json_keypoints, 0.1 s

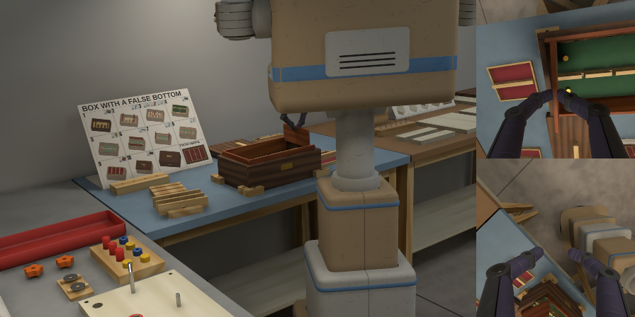R 292 -238 1073, 0 0 -100, -99 16 0, 34, tips 0 -25 146, 0 25 147. L 418 99 974, 3 -7 -100, -45 89 -8, 0, tips 0 7 145, 0 -8 146. Base. Camera -1376 326 1381, 96 -2 -27, -4 -100 -7
{"right": {"points": [291.4, -237.3, 1192.7, 318.3, -242.1, 1072.8, 265.0, -233.3, 1072.7], "thumb": [0.0, -25.5, 146.0], "index": [0.0, 25.2, 146.8]}, "left": {"points": [414.7, 107.5, 1093.3, 413.7, 108.0, 972.9, 422.7, 90.2, 974.4], "thumb": [0.0, 7.4, 144.8], "index": [0.0, -8.1, 145.9]}, "base": [0.0, 0.0, 0.000]}

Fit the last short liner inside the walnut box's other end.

{"right": {"points": [291.4, -237.1, 1192.7, 318.4, -242.0, 1072.8, 264.9, -233.2, 1072.7], "thumb": [0.0, -26.3, 146.7], "index": [0.0, 26.0, 147.0]}, "left": {"points": [417.0, 100.4, 1088.9, 415.7, 101.0, 968.5, 426.1, 83.9, 970.0], "thumb": [0.0, -19.7, 127.7], "index": [0.0, 31.2, 116.7]}}
